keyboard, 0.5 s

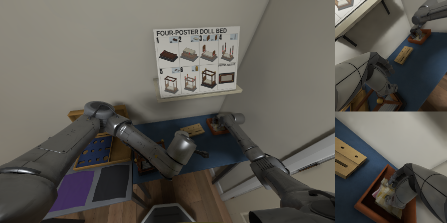R 408 759 588, 2 100 2, -23 -1 97, 34, tips 15 27 133, 25 78 135, 7 77 134, -11 43 67. L 77 551 284, 0 100 0, -13 0 -99, 32, tips 15 -27 134, 25 -75 135, 7 -75 135, -11 -43 72. Base. Head -4 45. Camera 783, 0 71 70, 100 0 0

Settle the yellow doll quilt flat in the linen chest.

R> f1 z7 thumb -1 -7 1 index 0 2 0 middle 0 4 1 ring 0 0 3
